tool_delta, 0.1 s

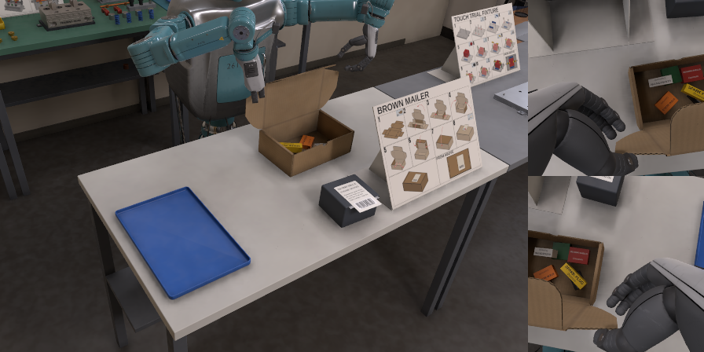R 19 641 1278, 8 65 75, 17 74 -66, 31, tips 15 24 124, 21 70 125, 4 70 125. L 299 641 1485, -74 66 14, -58 -73 35, 31, tips 15 -24 124, 21 -70 126, 4 -70 125. Base. Camera 905, 4 60 80, 100 -6 0

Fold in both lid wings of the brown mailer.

R497497501488489490499t500500500i500500500m500500500 L497503501512489510501t500500500i500500500m500500500 B500500500
